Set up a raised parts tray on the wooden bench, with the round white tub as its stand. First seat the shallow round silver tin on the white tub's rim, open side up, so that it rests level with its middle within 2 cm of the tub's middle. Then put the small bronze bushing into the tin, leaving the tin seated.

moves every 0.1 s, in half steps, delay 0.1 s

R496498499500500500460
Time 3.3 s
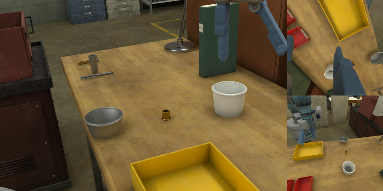C525 R537556399500600500410500543090e476445341

R485500506500500500460
R467506517500498498460
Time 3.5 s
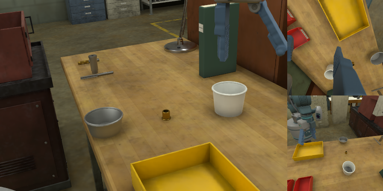C525 R537556399500600500410500543090e476445341

R447514530501496496460
R431518538501494496465
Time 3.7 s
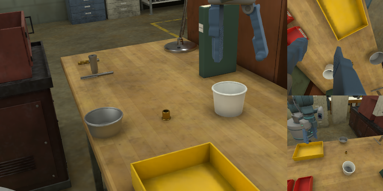C525 R533557402501600500409501542054e475445341

R420522546501494496500
R409526550501492496500
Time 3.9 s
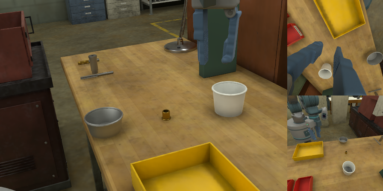C525 R526559406502600500409502540031e472444343

R402528555501492496500
R400528557503492496500
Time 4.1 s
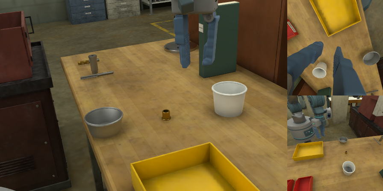C525 R517562411504600500407504538031e468444346

R402528557503492496500
R402528555503492496500
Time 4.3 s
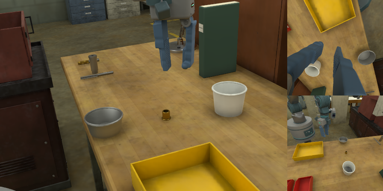C525 R507566417505600500407505535031e464445349

R402528555501492496500
R402530555501492496500
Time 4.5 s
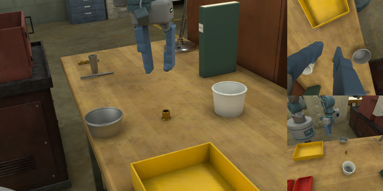C525 R497569423507600501406506533031e460445353

R402530557503492496500
R402528557503492496500
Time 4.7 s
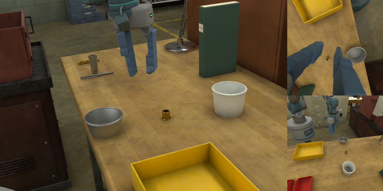C525 R487572429509600501405508530031e456447357

R402528555503494496500
R402528555503494496500
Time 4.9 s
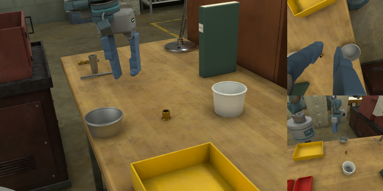C525 R477575435511599501404510527031e452449361

R404532556503492496500
R406536556503492496500
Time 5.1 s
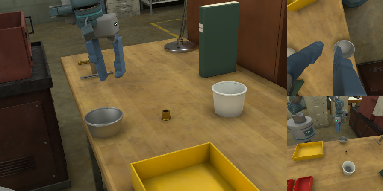C525 R467578441512599502404511526031e447452366

R413544553503492496500
R419552550503492496500
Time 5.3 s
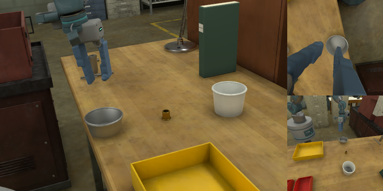C525 R458582447514599503403513523031e442455370

R437558543502494498500
R456562534502496498500
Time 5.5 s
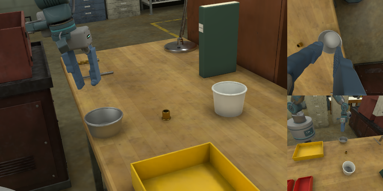C525 R450588452516599503403515520031e438460376

R478556521
R492548509
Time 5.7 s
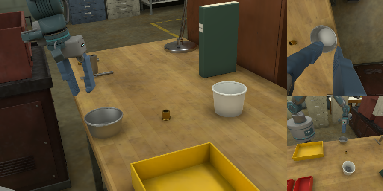C525 R446595456516599503403515519031e435465380

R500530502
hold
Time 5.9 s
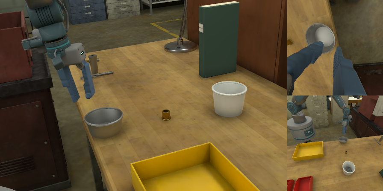C525 R445600456516599504403515519031e434469383

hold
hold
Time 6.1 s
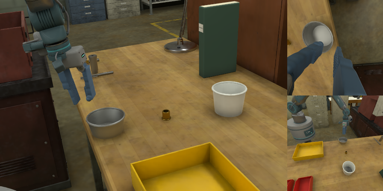C525 R445601457516599504403515519031e434470384

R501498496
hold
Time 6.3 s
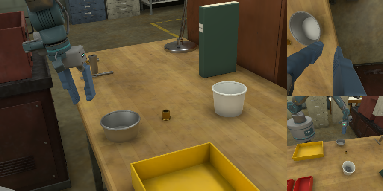C525 R445601456516599504403515519031e434470384

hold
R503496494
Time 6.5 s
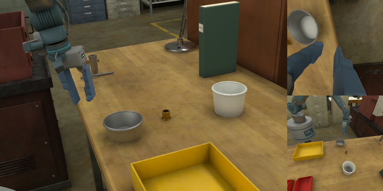C525 R445601456516599504403515519031e434470384

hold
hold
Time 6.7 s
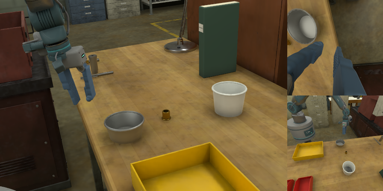C525 R446601456516599504403515519031e434470384

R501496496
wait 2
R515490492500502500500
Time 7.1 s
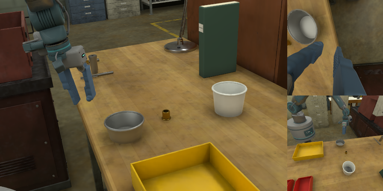C525 R446601456516599504403515519031e434470383

R532484487498506502500
R548480481498510502500
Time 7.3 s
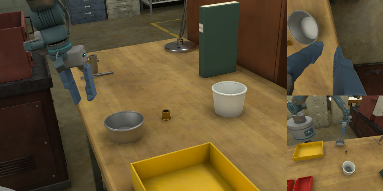C525 R447600455516599504403515520031e435469383

R554484478496510501500
R552490478496510499500
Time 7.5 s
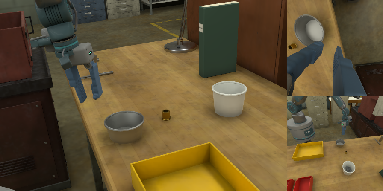C525 R452598454515599502404514523031e437468382

R548500481498510500500
R535510485498506500500
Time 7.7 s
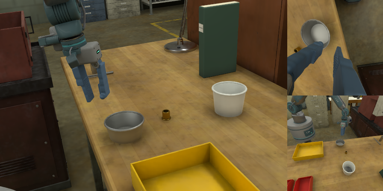C525 R457598452515599500405515526031e440467382

R524518490498504500500
R511514494
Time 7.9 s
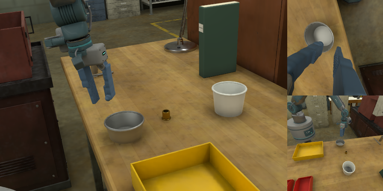C525 R461599451515599499405515528031e443468382

hold
hold
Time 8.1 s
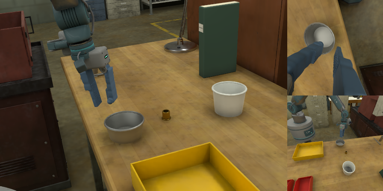C525 R462601450515599499405515529031e443469383

hold
hold
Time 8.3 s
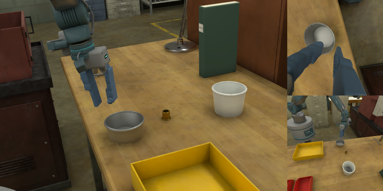C525 R462601450515599499405515529031e443469382

R504514499
R508534499
R511550498
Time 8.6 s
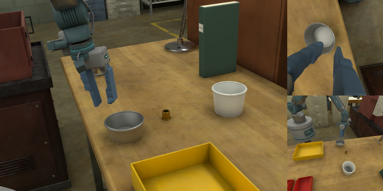C525 R462601450515599499405515529031e443470383

R512554498
R511548498
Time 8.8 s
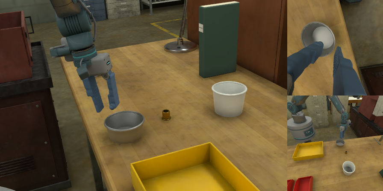C525 R463607451515599499405515529031e444473385

R509540497
R505530497
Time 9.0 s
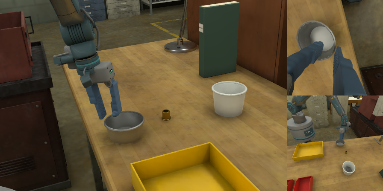C525 R464612451515599499405515529031e445477387

R503520496
R503510496
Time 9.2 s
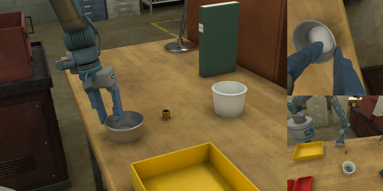C525 R464616450515599499405515529031e446479389

hold
hold
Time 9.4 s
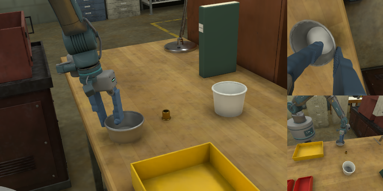C525 R464618450515599499405515529031e446480389

hold
hold
R500496498500500500469
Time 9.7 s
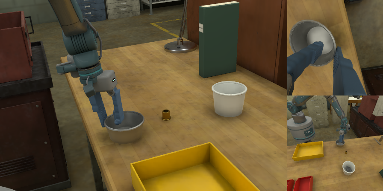C525 R465618450515599499405515529031e446480389

hold
hold
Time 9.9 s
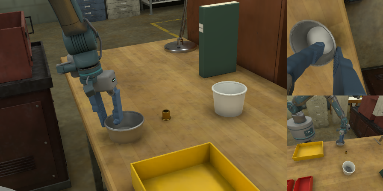C525 R465617450515599499405515529020e446480389

hold
hold
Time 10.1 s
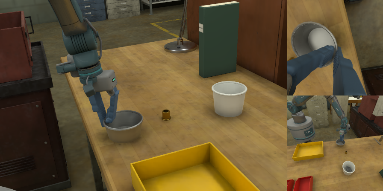C525 R465617450515599499405515529005e446480389

hold
R506482499
R514464500
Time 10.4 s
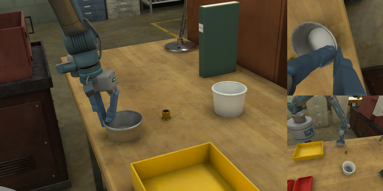C525 R465617450515599499405515529005e446480389

R524444502
R532436501500498500500
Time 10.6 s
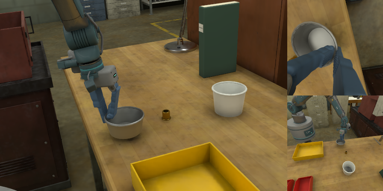C525 R466613451515599499405515529005e446478388

R546428505500488500500
R561426510500478500500
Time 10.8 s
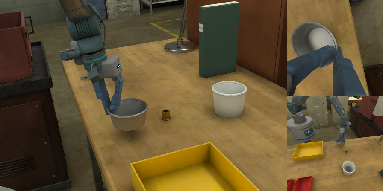C525 R470607451515599499405515528005e448475386

R579432515500472500500
R593444515500470500500
